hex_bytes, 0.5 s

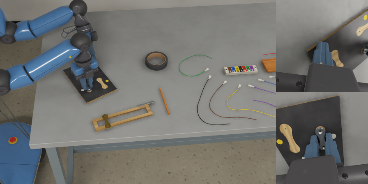R -205 1100 1046, 0 100 0, -84 0 -54, 16. L -195 1100 1204, 22 88 -42, -9 -41 -91, 0. Camera 1126, 0 74 68, 100 0 0

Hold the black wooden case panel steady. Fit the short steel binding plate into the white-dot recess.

7FF803833800800800E0F800800800800800800FFF
